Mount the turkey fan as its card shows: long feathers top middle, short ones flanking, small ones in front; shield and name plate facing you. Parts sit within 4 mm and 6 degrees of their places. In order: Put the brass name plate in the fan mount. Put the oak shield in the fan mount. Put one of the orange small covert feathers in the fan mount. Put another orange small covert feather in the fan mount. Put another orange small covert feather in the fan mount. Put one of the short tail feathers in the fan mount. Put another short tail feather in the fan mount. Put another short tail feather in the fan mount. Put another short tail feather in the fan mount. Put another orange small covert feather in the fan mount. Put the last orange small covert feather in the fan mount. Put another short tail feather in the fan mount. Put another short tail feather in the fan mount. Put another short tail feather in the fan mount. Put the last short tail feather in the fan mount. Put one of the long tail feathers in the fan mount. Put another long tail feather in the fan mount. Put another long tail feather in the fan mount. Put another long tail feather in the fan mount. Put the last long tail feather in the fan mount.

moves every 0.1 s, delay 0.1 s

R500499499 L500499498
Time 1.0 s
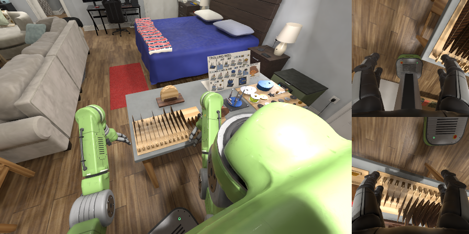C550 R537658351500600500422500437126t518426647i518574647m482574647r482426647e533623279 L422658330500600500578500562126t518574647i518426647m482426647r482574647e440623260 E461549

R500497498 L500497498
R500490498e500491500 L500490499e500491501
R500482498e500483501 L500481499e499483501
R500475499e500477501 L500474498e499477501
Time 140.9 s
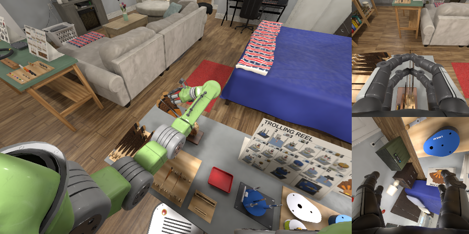C553 R694636227564577498450544575126t518426647i518574647m482574647r482426647e586626230 L494636391427554542550501587000t519504646i518494646m482494645r482505645e493607303 E512552

L499500499
L501503498
L503506497
L504508496
L504508496
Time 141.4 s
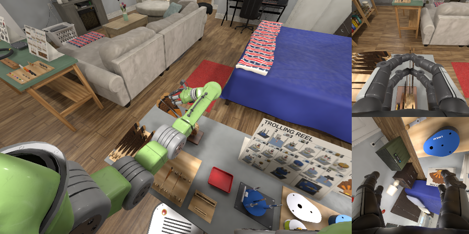C553 R694636227564577498450544575126t518426647i518574647m482574647r482426647e586626230 L496638391427554542550501587000t519504646i518494646m482494645r482505645e494607303 E512552

L503506496
L502504497
L500503497
hold
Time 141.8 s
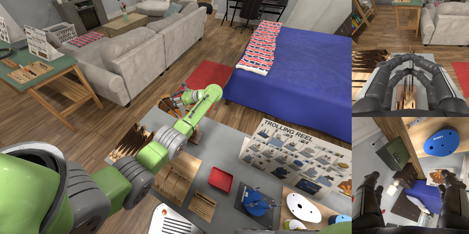C553 R694636227564577498450544575126t518426647i518574647m482574647r482426647e586626230 L497640390427554542550501587000t519504646i518494646m482494645r482505645e495608303 E512552

L500503498
hold
Lt499476485i500537472m500535475r500467478
L499501499t500491496i500515493m500514494r500488494
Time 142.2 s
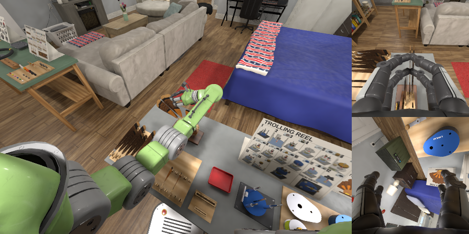C553 R694636227564577498450544575126t518426647i518574647m482574647r482426647e587626230 L497640390427554542550501587000t519504646i518494646m482494645r482505645e495608303 E512552

L498500499t500501500i500500501m500500501r500500501
L498499499i500499500m500499500r500501500
L499498498t500501499i500498499m500499499r500501499
L504495495t500501499i500498499m500499499r500501499
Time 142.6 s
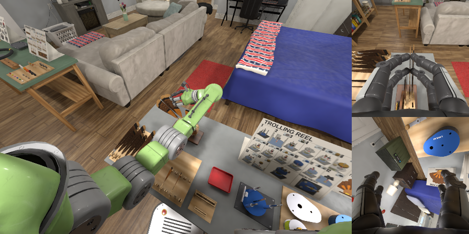C553 R694636227564577498450544575126t518426647i518574647m482574647r482426647e586626230 L497640390427554542550501587000t519507647i518491647m482492647r482507647e495608303 E512552

L509490492t500505499i500496499m500495499r500505499
L514486491501501500500t500507500i500495500m500494500r500506500
L516484491502503500500t499505501i500497501
L516484493504506500500i500498501m500499501
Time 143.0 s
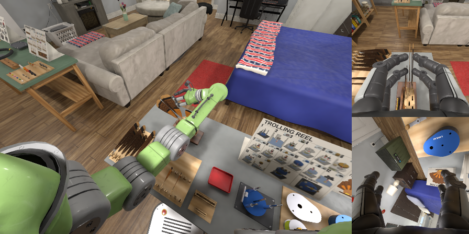C553 R694635227564577498450544575126t518426647i518574647m482574647r482426647e586626230 L502636387427553543551500586009t519513646i518487646m482487646r482512646e497606302 E512552

L514484497506510500500r500501501
L513484500507513501500
L512484502508515501500
L512484503509517501500
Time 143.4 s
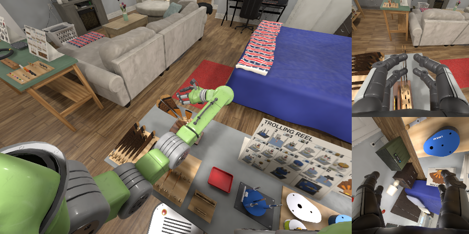C553 R694636227564577498450544575126t518426647i518574647m482574647r482426647e586626230 L509629387435549559564494576011t518514647i518486647m482487646r482514647e497609296 E512552

L512485504510517501500
L511485504510517501500
L511485504510517501500i500501500r500499500
L511485505510517500500
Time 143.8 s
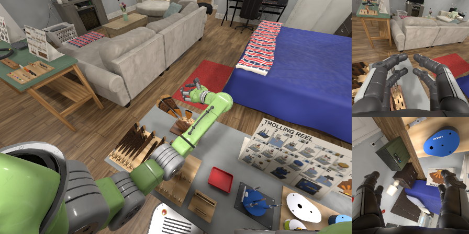C553 R694636227564577498450544575126t518426647i518574647m482574647r482426647e586626230 L515622390452539579581485557011t518514647i518486647m482487646r482514647e492617289 E512552

L510486505510517500500
L510486505510517501500
L510486505509518501500
L510486505509518501500
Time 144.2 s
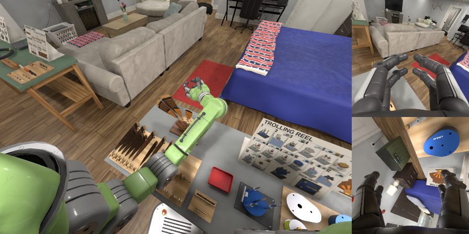C553 R694636227564577498450544575126t518426647i518574647m482574647r482426647e586626230 L521616393473526593592480532011t518513647i518487647m482487646r482513647e487623283 E512552

L509486505510517501500
L509487506510516500500
L509487506509516500500
L507489504508514501500
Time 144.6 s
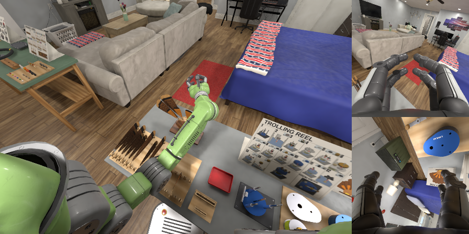C553 R694636227564577498450544575126t518426647i518574647m482574647r482426647e587626230 L527610396497513599597478506010t518513647i518487647m482487646r482513647e481628280 E512552

L505491503506512501500
L504493503505509500500
L503494502504507500500
hold
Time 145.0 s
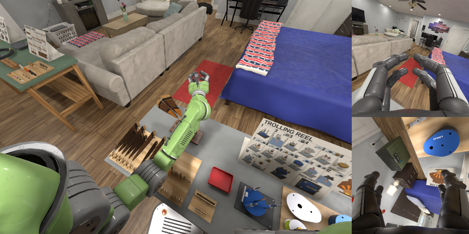C553 R694636227564577498450544575126t518426647i518574647m482574647r482426647e587626230 L530606397512505599597479489010t518513647i518487647m482487646r482513647e477629279 E512552

hold
L499499499
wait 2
L498497499501500499500
L498492499504500499500
L498486499507500498500
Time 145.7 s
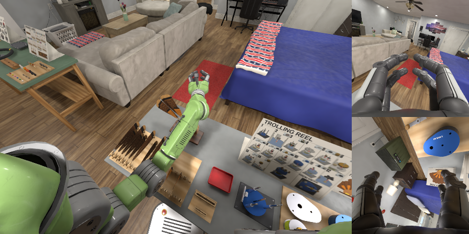C553 R694636227564577498450544575126t518426647i518574647m482574647r482426647e587626230 L531605398514503599597480487010t518513647i518487647m482487646r482513647e476630279 E512552

Re501501500 L499479498510501497500e499498499
Re501502500 L500472496513502496500e498495498
Re501502500 L504467493516503496500e498495498
L509465489517506497500
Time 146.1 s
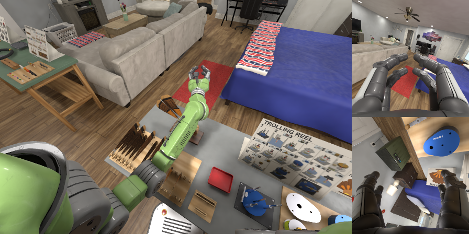C553 R694636227564576498450544575126t518426647i518574647m482574647r482426647e587627230 L531597397515489598596478483010t518513647i518487647m482487646r482513647e476630278 E512552

L516466484517510498500
L522469480517514500500
L529475477515517502500
L534484475512519505500
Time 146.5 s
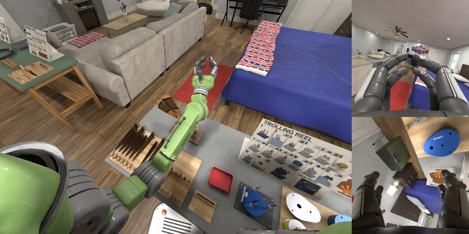C553 R694637227564577498450544575126t518426647i518574647m482574647r482426647e587627230 L538583391527466590592482465010t518513647i518487647m482487646r482513647e476631278 E512552

L538496473507521508500
L539509474502521511500
L536520476497520513500
L530531480492517516500
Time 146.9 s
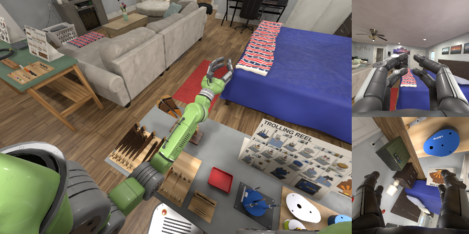C553 R694637227564577498450544575126t518426647i518574647m482574647r482426647e587627230 L555581380555462574579495439010t518513647i518487647m482487646r482513647e474627276 E512552

L522540484488514517500
L514545489486510518500e496471496
Re500498500 L506546495485505517500e499502499
L499547499483501518500
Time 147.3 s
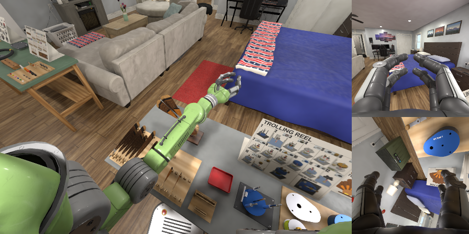C553 R694636227564577498450544575126t518426647i518574647m482574647r482426647e587627230 L567595373575485565566502425010t518513647i518487647m482487646r482513647e471608273 E512552

L491546502483497517500
L487537502486495513500
L488524500490496509500
L491515500493497507500
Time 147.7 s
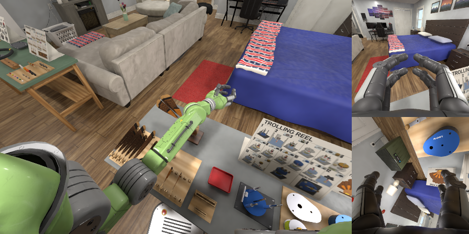C553 R694636227564577498450544575126t518426647i518574647m482574647r482426647e587626230 L565614373574515566566500425010t518513647i518487647m482487646r482513647e471608272 E512552

L494508500496498504500
L497503500
hold
hold
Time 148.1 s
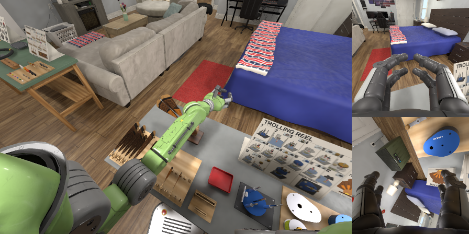C553 R694636227564577498450544575126t518426647i518574647m482574647r482426647e587626230 L563619374570525567569500427010t518513647i518487647m482487646r482513647e470608272 E512552

hold
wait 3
L498498499
hold
hold
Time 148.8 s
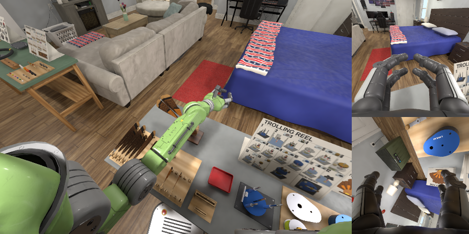C553 R694636227564577498450544575126t518426647i518574647m482574647r482426647e587626230 L563619374570525567569500427010t518513647i518487647m482487646r482513647e470608272 E512552

hold
L496502496499499501500
L492505492497499502500
L487508487495499504500
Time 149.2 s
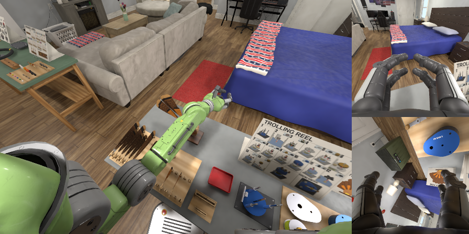C553 R694636227564577498450544575126t518426647i518574647m482574647r482426647e587626230 L562619373570526567569500428010t518513647i518487647m482487646r482513647e470608271 E512552

L483510484494498505500
L479514480492498506500
L476517476490498508500
Re500499500 L473520473488497510500e488512484
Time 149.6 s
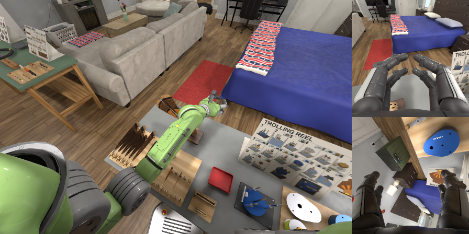C553 R694636227564577498450544575126t518426647i518574647m482574647r482426647e587626230 L555625366565538565571498430010t518513647i518487647m482487646r482513647e466612266 E512552

L470522470487497510500
L468524469486497511500
L468524468486497511500
L468525467486497511500
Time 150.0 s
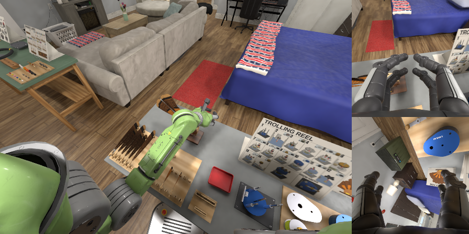C553 R694635227564577498450544575126t518426647i518574647m482574647r482426647e587625230 L542634353555559559575496434010t518513647i518487647m482487646r482513647e460614259 E512552

L468525467485497512500
L468524468485496512500
L468525468486496511500
L468525468486497511500
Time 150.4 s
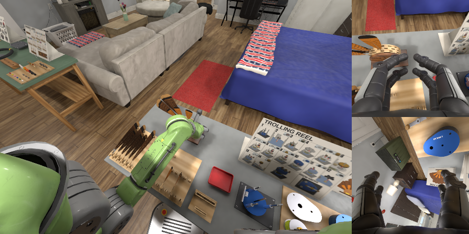C553 R694635227564577498450544575126t518426647i518574647m482574647r482426647e587625230 L528645339542578548579495439010t518513647i518487647m482487646r482513647e455615252 E512552

L467525468485497512500
L468525468485497511500
L468526468485497511500t500499500i500501500r500499500
L468526468485497511500t500496499i500506498m500505498r500494498
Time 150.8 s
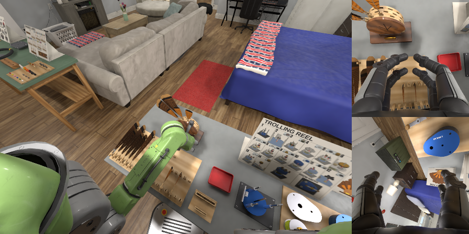C553 R694635227564577498450544575126t518426647i518574647m482574647r482426647e587625230 L515657325527591532582496443010t518513647i518487647m482487646r482513647e451615247 E512552

L468526468486497511500t500498500i500501500m500501500r500499500
L470526469486497511500
L471526470487497511500m500499501
L475524474488498509500
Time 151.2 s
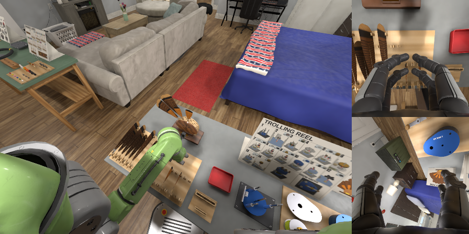C553 R694635227564577498450544575126t518426647i518574647m482574647r482426647e587625230 L502668311511598514585498448006t518511647i518489647m482489646r482511646e448614243 E512552

L479523479490498507500
L484523484492498506500
L488524488495499504500
L492522493497499502500
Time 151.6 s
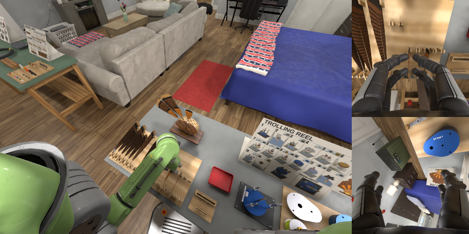C553 R694635227564577498450544575126t518426647i518574647m482574647r482426647e587625230 L494678303501600502587500450007t518511647i518489647m482488647r482511647e446616241 E512552

L496519497
L499515500
L500512501
L499506501
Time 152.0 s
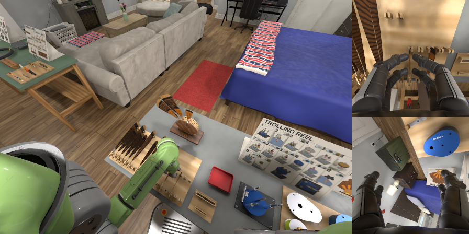C553 R694635227564577498450544575126t518426647i518574647m482574647r482426647e587625230 L493685302500600500587500451007t518511647i518489647m482488647r482511647e446619240 E512552

Le498530498
L499500499
hold
hold
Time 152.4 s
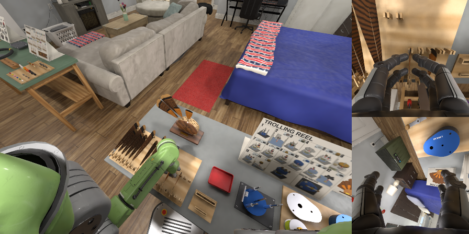C553 R694635227564577498450544575126t518426647i518574647m482574647r482426647e587625230 L493686302500600500587500451007t518511647i518489647m482488647r482511647e446619241 E512552

hold
hold
hold
L499501501
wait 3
L498502500501501500500
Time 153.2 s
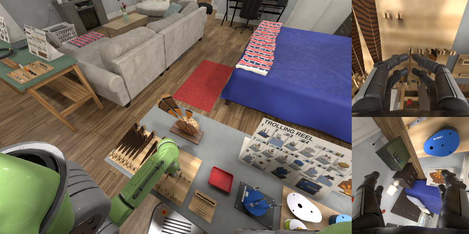C553 R694635227564577498450544575126t518426647i518574647m482574647r482426647e587625230 L493687302500600500587500451007t518511647i518489647m482488647r482511647e446619241 E512552

L498504500
Re500499500 L498506500500501500500e500508499
Re500498500 L499507500e500511500
L499507500
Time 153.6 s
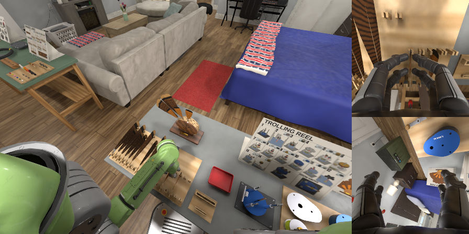C553 R694634227564577498450544575126t518426647i518574647m482574647r482426647e587624230 L492688302500600500586501450007t518511647i518489647m482488647r482511647e446620241 E512552

L499505500
L499503500
hold
hold
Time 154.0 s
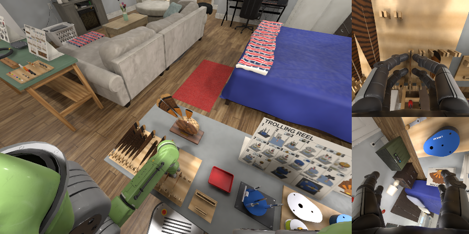C553 R694634227564577498450544575126t518426647i518574647m482574647r482426647e587624230 L493690302500600500586500450007t518511647i518489647m482488647r482511647e446622241 E512552

Lt500497500i500503500m500503500r500497500
Lt500495500i500505500m500505500r500495500
L499500499t500495500i500506500m500505500r500495500
Lt500495500i500505500m500505500r500495500
Lt500493496i500510495m500509495r500490495
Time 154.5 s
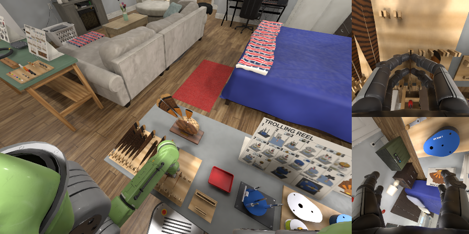C553 R694634227564577498450544575126t518426647i518574647m482574647r482426647e587624230 L493690302500600500586501449000t518508647i518492647m482492647r482508647e446622241 E512552

L499501500t500480488i500528482m500528483r500472483
Lt500470478i500542466m500541467r500459467
Lt500468476i500544462m500543463r500457463
Lt500469477m500543464r500458464
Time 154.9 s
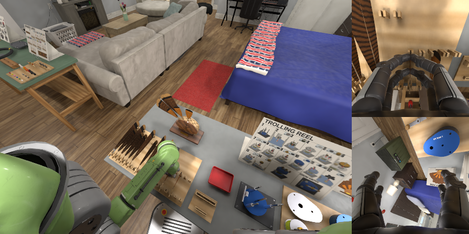C553 R694634227564577498450544575126t518426647i518574647m482574647r482426647e587624230 L493690302500600500586501449000t518505645i518494646m482494645r482505645e446622241 E512552

Lt500470478m500542465r500458465
hold
hold
L499491500
L499482500500500499500
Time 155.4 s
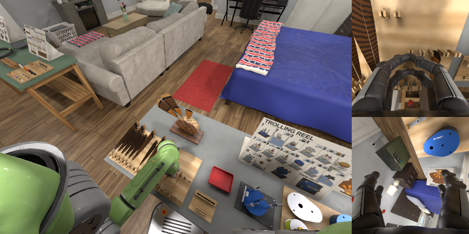C553 R694634227564577498450544575126t518426647i518574647m482574647r482426647e587624230 L493690302500600500586501449000t518505645i518494646m482494645r482505645e446622241 E512552

L500477500500501499500
L502477501500503499500
L507480504501506497500
L511484506501510496500
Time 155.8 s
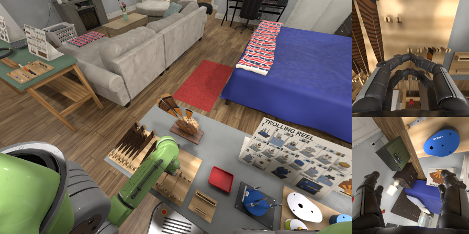C553 R694634227564577498450544575126t518426647i518574647m482574647r482426647e587624230 L494680303501600501585499447000t518505645i518494646m482494645r482505645e446619240 E512552

L514486509501513495500
L517487510501515494500
L519488510501516493500
L519489510502517493500
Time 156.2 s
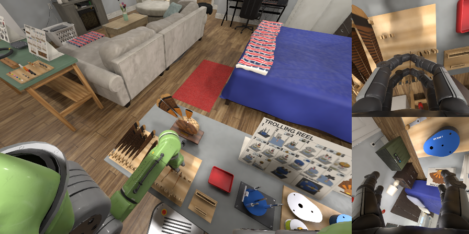C553 R694634227564577498450544575126t518426647i518574647m482574647r482426647e587624230 L501674306509600502572494431000t518505645i518494646m482494645r482505645e448619243 E512552

L519490511502517492500
L519491511502517492500
L519491511502517493500
L519491511502516493500
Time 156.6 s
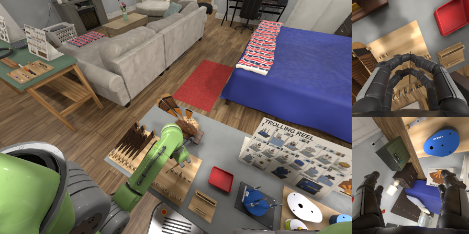C553 R694634227564577498450544575126t518426647i518574647m482574647r482426647e587624230 L510670311520598501552490415000t518505645i518494646m482494645r482505645e452620248 E512552

L519491511502516492500
L519491511502517492500
L519491511502517493500
L519491511502517493500
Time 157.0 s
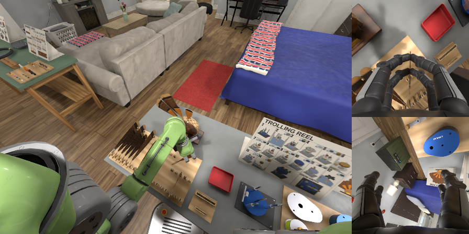C553 R694634227564577498450544575126t518426647i518574647m482574647r482426647e587624230 L519666316530595497528488405000t518505645i518494646m482494645r482505645e456621254 E512552

L519491511502517492500
L519491511502516492500
L519491511502516493500
L519492510502517493500
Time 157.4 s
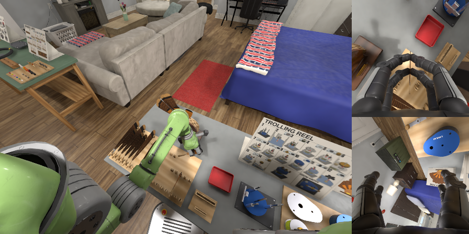C553 R694634227564577498450544575126t518426647i518574647m482574647r482426647e587624230 L528663320538592491502489401000t518505645i518494646m482494645r482505645e462621262 E512552

L519491511502517492500
L519491511502516492500
L519491511502516493500
L518492510502516493500
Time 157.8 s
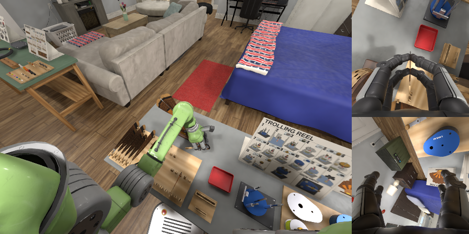C553 R694634227564577498450544575126t518426647i518574647m482574647r482426647e586624230 L537659325544588482477492403000t518505645i518494646m482494645r482505645e467619271 E512552

L516492509502514493500
L514494508502511494500
L511495506502509496500
L508495504501508497500
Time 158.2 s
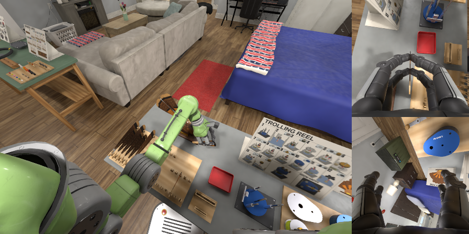C553 R694634227564577498450544575126t518426647i518574647m482574647r482426647e586624230 L544657329548584475457498410000t518505645i518494646m482494645r482505645e472617280 E512552

L506496503501506497500
L504497503501504497500
L502498501
hold
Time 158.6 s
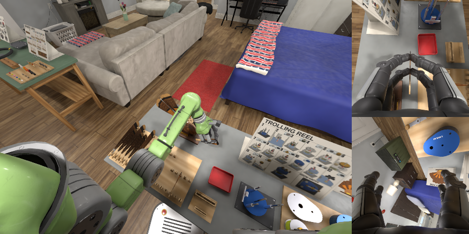C553 R694634227564577498450544575126t518426647i518574647m482574647r482426647e586624230 L547655331549583472450500413000t518505645i518494646m482494645r482505645e475616284 E512552

hold
hold
L499499499500501500500
L500499501
L504500510
